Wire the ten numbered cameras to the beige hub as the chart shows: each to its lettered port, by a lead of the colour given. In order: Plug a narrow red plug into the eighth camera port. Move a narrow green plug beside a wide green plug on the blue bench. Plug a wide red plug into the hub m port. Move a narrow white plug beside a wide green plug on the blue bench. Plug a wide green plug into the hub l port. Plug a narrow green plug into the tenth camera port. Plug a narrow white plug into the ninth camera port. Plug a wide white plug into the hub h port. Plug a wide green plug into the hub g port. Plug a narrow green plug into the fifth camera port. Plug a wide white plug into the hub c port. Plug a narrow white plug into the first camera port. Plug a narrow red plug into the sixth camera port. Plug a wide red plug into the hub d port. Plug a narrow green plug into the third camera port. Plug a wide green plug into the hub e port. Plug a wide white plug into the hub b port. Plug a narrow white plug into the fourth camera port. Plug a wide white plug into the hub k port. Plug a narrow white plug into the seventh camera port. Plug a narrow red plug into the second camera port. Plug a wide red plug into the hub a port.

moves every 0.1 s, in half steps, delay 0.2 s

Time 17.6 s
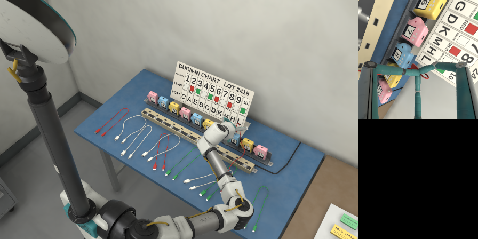C549 R558848538544565562537424554000t500497665i507503668m493503667e538806402

R500502500488486507500e509472500
R500502500489486509500
R499502498492488506500
R497504499
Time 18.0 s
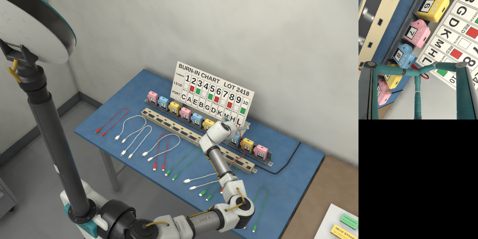C549 R558850538536571561536429561000t500497665i507503668m493503667e539802403

hold
hold
hold
R496498500
R495494498
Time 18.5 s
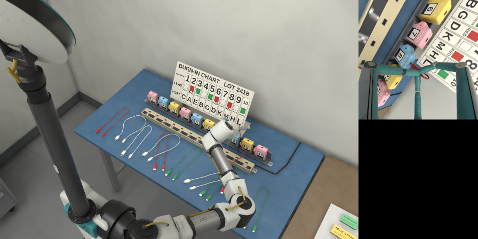C549 R558850538534572561535431563000t500498664i507503668m493503667e540801402

R491494495
R490494493501500502500
hold
R496498495
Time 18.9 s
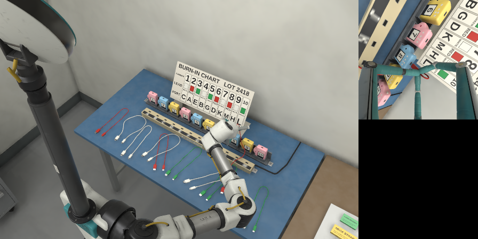C549 R557850537533572561536431563000t500498665i507503668m493503667e540801402

R497504499
R497506499
R497508499
hold
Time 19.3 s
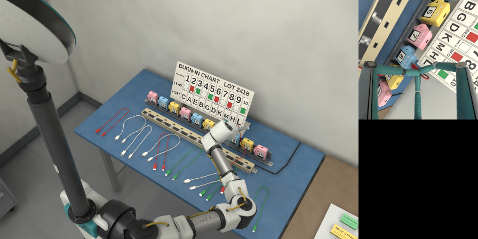C549 R557850537533572561536431563000t500498664i507503668m493503667e540801402

hold
hold
R497506499495500502500
R497508499492500506500
R497510499
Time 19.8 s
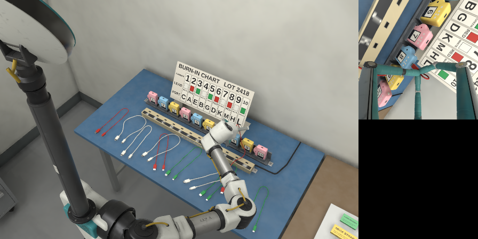C549 R557851537533573560536431563000t500498664i507503668m493503667e540801402

R497514499
hold
hold
hold
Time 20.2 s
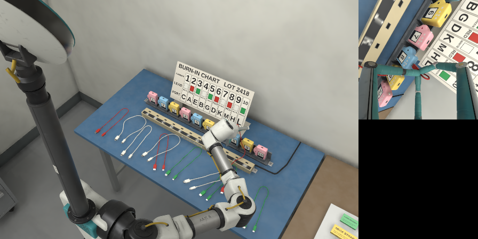C549 R557851536532575559537434565000t500498664i507504667m493504667e540801403

R497516499493500503500
R497520499489500505500
R497522499
R497524497495500502500
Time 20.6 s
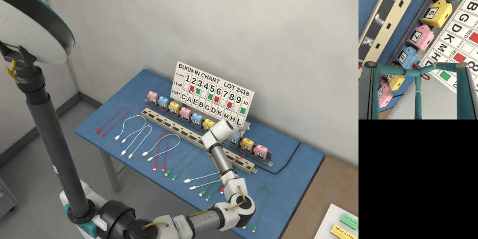C549 R557852536530577557538436566000t500499664i507504667m493504667e539800404

R498526496
R498528496
hold
hold
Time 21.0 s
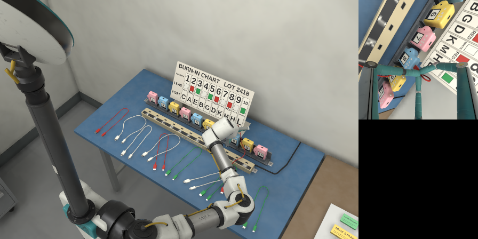C549 R556853536530578555539437567000t500499663i507505667m493505666e539800405

hold
R500508500m510493495
R500498500t500499501i493495497m507495497
R498496501t500492503i500499499m500499499
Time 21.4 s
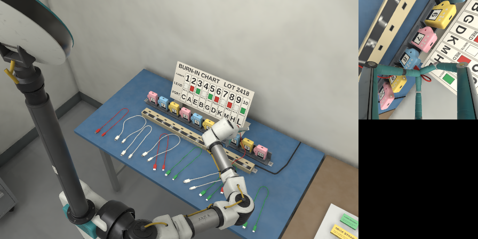C549 R556853536530578555539438568000t500499664i507505667m493505667e539800405

R497496499t500488504i505503501m495502501
R497496497t500488503i506504501m494504501
R496492495t500494501i505504501
R492484491i502501500
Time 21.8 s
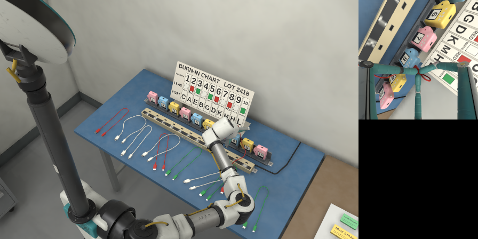C549 R556853536530578555539438568012t500487667i511506667m489506667e539800405

R487472481
R480454469m501500500e518478477
R474440455498500501500
R459446437489504509500
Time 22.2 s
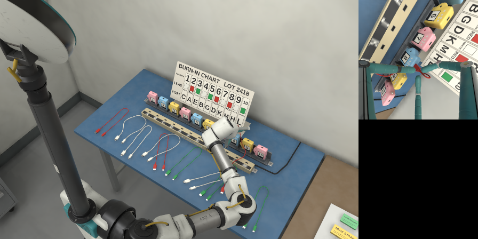C549 R554848532530578555539438568017t500485667i513507668m487507668e541798402

R448462420477506517500i499500500
R443480409468508523500
R444488407467510523500e512470484
R446496401466510526500e512472484
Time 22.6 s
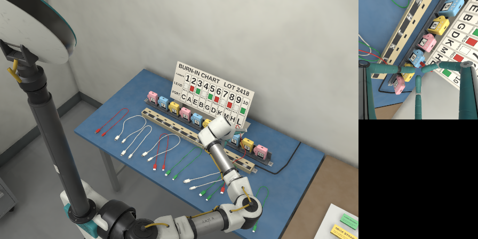C549 R546842517524587543547451573016t500485667i512507668m488507668e544793397

R449502400466510526500
R453508398464510527500
R456516399463510525500
R457522401463510525500
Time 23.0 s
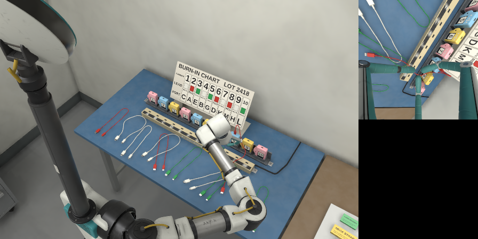C549 R536844498511597523558474578016t500485667i512507667m488507668e546789393

R459528402465510524500
R463536405466508526500
R466544408466508526500e504508474
R471554414466510526500
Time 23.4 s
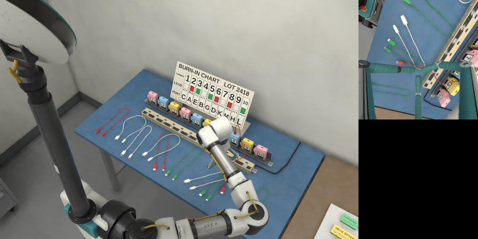C549 R530849481499600505563496577016t500485667i512507667m488507668e547790389

R474564422467510523500
R477578433467510523500
R482584449468508523500
R487578466477506517500
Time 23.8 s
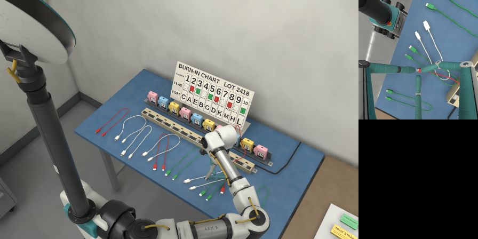C549 R524862464482597483566525570016t500485667i512507667m488507668e547793385

R492564482487504510500
R494538492
hold
hold
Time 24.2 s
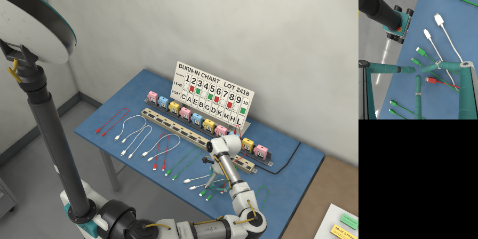C549 R522873460475594475566535566016t500485667i512507667m488507668e546799387

hold
Rt500502502
hold
Rt500497503
Rt500492504
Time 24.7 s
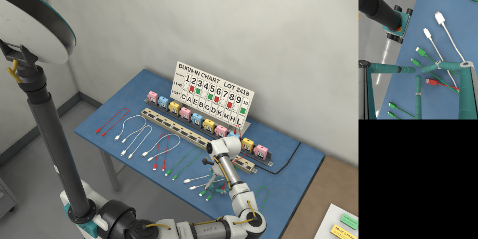C549 R522873461475594476566535566015t500487669i512507667m488507668e546799386

Rt500492504
Rt500492503
Rt500492503
Rt500491503
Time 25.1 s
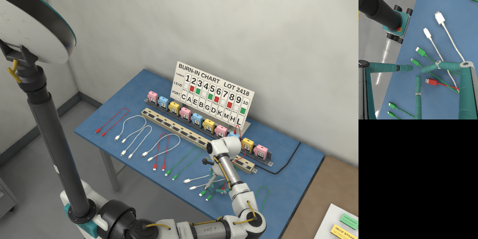C549 R522873461475594476566535567022t500476674i512507667m488507668e546799386

Rt500491503
Rt500491502
Rt500492502
Rt500494502
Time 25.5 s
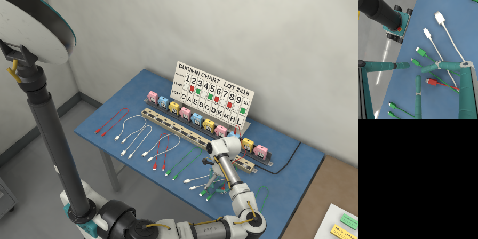C549 R522873461475594476566535567029t500466677i512507667m488507668e546799386

Rt500496502
R496504500t500497502
R484526494498496501500t500497502
R472548491496492502500t500497502
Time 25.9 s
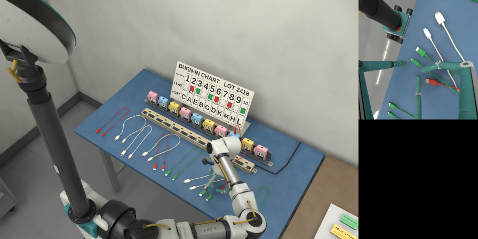C549 R522874461475594476566535567034t500458680i512507667m488507668e546799386

R474548490496492502500t500497502
R483534496t500497502
R493514499t500496502
Rt500496502
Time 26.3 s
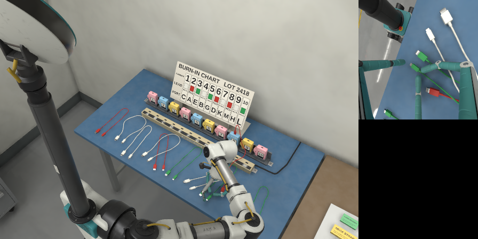C549 R519881459476593473563537568036t500454683i512507667m488507668e544803387

Rt500496502
Rt500496502
Rt500496502
Rt500516493i498498500m502498500
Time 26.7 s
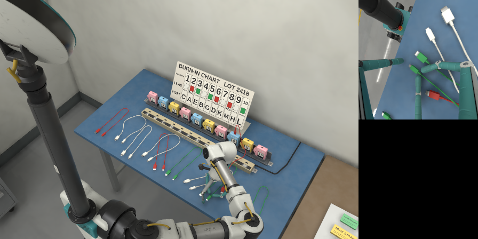C549 R518882459476593473563537568040t500449685i512507667m488507668e544804387

R498498501t500520486i496497500m504497500
Rt500517486i496497500m504497500
R499500503t500507489i496498500m505498500
Rt500505495i496498500m505498500
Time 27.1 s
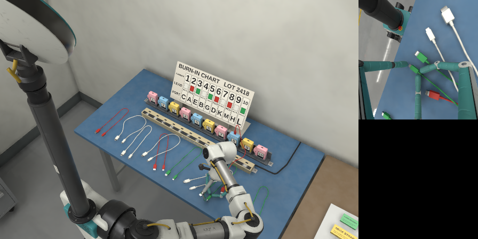C549 R518882459476593473563537568021t500468672i508504667m492504668e544804388

R501498502t500505497i499500500m501500500
R501498502t500504500
Rt500505500i500501499m500501499
Rt500505500
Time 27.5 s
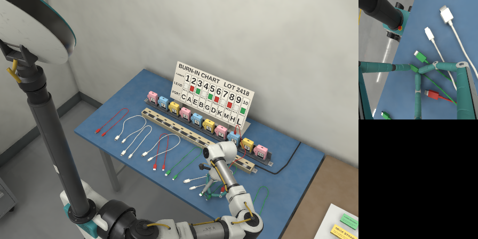C549 R519882460475593473563537568016t500474668i508504668m493504668e544804388

R498494501t500505500
R498488501t500505500
R498478501t500505500
R498468501t500505500e507482501
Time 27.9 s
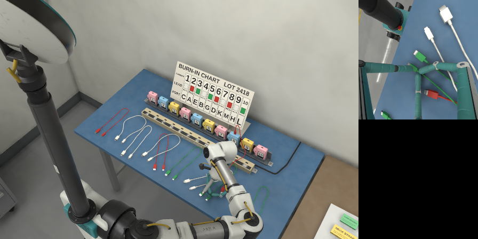C549 R519881460476593473563537568011t500481668i508504667m493504667e544803388

R502456504t500505500
R505448507t500505500
R507446510t500505500
R509450511t500505500
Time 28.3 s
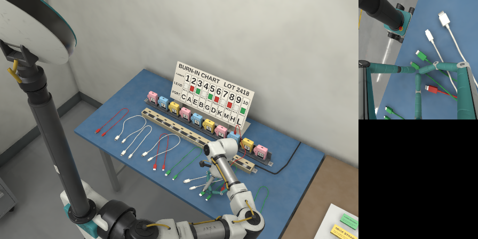C549 R520875460476593473563536568007t500487668i508504667m493504667e545800388

R506466508t500505500
R502482504t500505500
Rt500505500
Rt500501499i498499499m502499499
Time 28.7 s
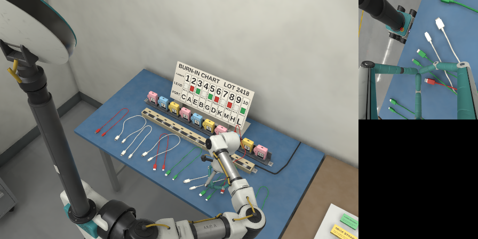C549 R521868462476593473563537568002t500494668i508504667m493504667e545797390

Rt500503497i494497497m506496497
R497500499t500504496i492496496m508495496
R499510498t500501498i497498498m503498498
R500522496t500495500i503501500m497502500
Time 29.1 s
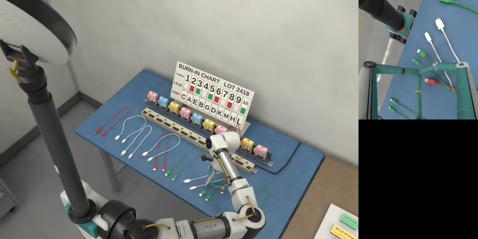C549 R521869462476593473563536568000t500496666i506503666m495503666e545797390

R500520496t500491501i506504501m493504501
Rt500492501i506504501
Rt500495501
hold
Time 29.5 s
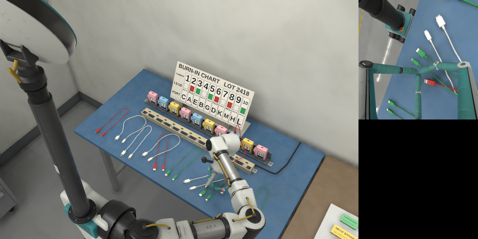C549 R522872462475593473563537568014t500486667i511507667m488507667e545799389

hold
Rt500502502
hold
Rt500496503
Rt500492503
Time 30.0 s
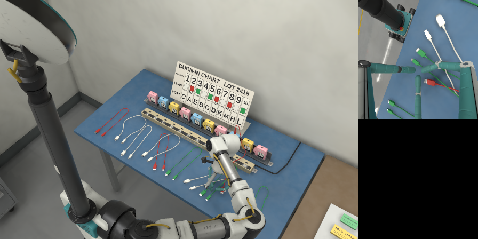C549 R522872461476593473563537568014t500487669i512507667m488507667e545799389

Rt500492503
Rt500492503
Rt500492503
Rt500492503
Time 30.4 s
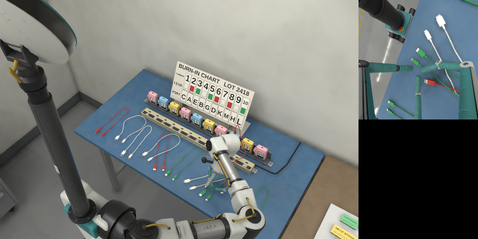C549 R522872461476593473563537568022t500476673i512507667m488507667e545799389

Rt500491502
Rt500491502
Rt500493502
Rt500496502
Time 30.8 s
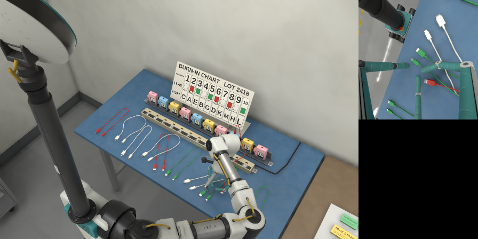C549 R522872461476593473563537568029t500464677i512507667m488507667e545799389

Rt500497502
R495504498t500497502
R486534489502502499500t500497502
R475564478504502498500t500497502
R476564480504502498500t500497502
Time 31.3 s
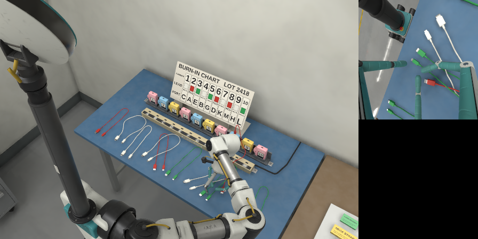C549 R521872461476593473563536568032t500460679i512507667m488507667e545800389

R486542489t500497502
R495518498t500497502
R497506499t500497502
Rt500496502
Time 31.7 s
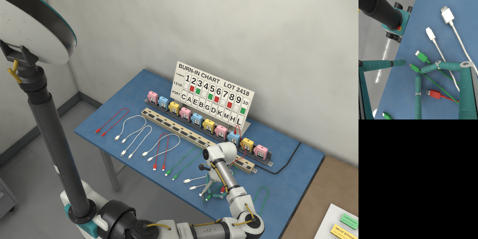C549 R518883459476594475564535568035t500455682i512507667m488506667e544804386

Rt500496502
Rt500496502
Rt500515492i498499501m502500501
Rt500518486i496498501m504499501
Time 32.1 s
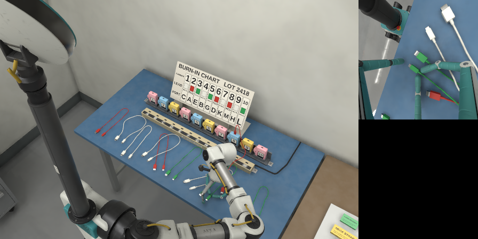C549 R518883459476594475564535568039t500450685i512507666m488506667e544804386

R498500501t500515486
Rt500507491i496498501m504498501
R500500500t500505496i496498501m504498501
R500500500t500505498i496498500m504498500
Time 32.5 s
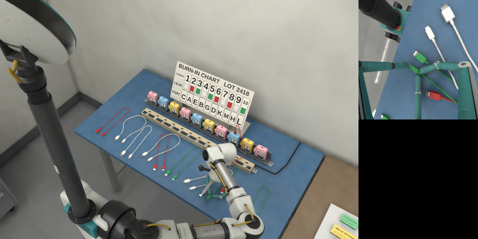C549 R519883459476594475564535568020t500469669i508504667m492504667e544804386

R500502500t500505499i500501500m500501500
Rt500505500
R498500501t500505500
R501496502t500505501
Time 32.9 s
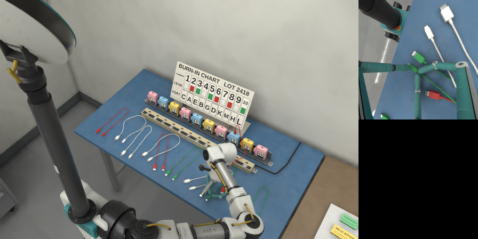C549 R519883459476594475564535568013t500476667i508503667m493503667e544804386

R501490502t500505500
R501478502t500505500
R498466501t500505499
R501454502t500505500
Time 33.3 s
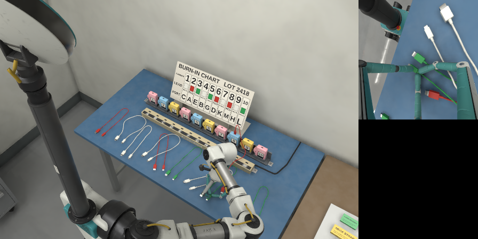C549 R519882459476594475564535568011t500482668i508504667m492504667e544803386

R502448505t500505500e506474504
R507446510t500505500e506472508
R507450512t500505500
R506466508t500505500
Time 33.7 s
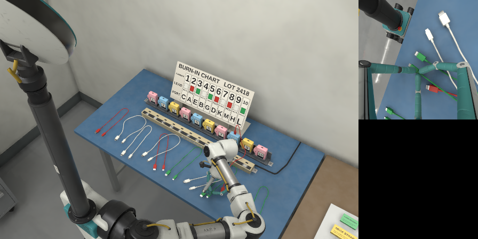C549 R520875460476594475564535568006t500489667i508504667m492504667e545799387

Rt500505500
Rt500505500
Rt500501498i497498498m503498498
Rt500503497i493496496m507496496
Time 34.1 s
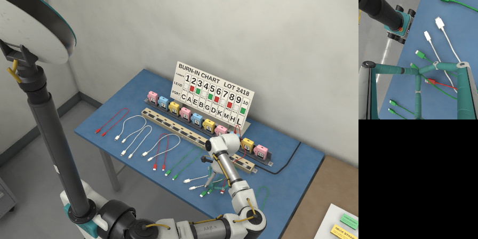C549 R521870462476594475564535568002t500495667i508504668m492504667e546798388

Rt500505495i490494494m510494494
Rt500506496
hold
R499498498500498500500
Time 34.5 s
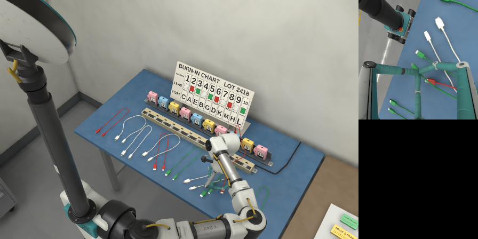C549 R521869462476594475564535568000t500497664i507503667m493503667e546798388

R514500487500486500500
R532502477500470500500
R544506470499462498500
R545506469499458498500
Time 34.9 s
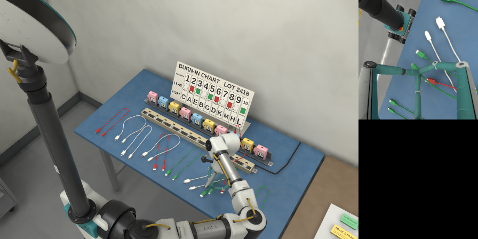C549 R524870460478594473558535573000t500498664i507503667m493503667e546797387

R545508469499458498500
R545508469500456500500e509482485
R545512467500456500500e511472484
R545512469500456500500e510476483
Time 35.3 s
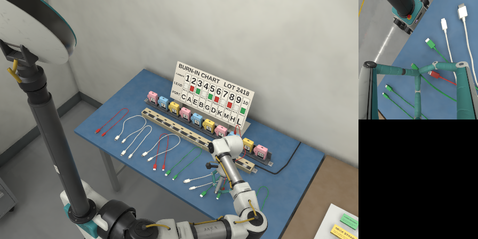C549 R533872454486594468537535586000t500498664i507503667m493503667e547796385

R544514470499458498500e505490482
R542520471499460498500e504500479
R538526472501470497500
R533532475500480500500
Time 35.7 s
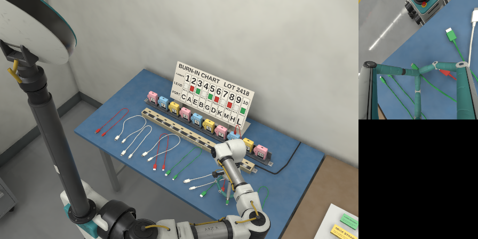C549 R542875448495594466514535593000t500498664i507503667m493503667e548793382

R523532483
R513526490
R503516497
hold
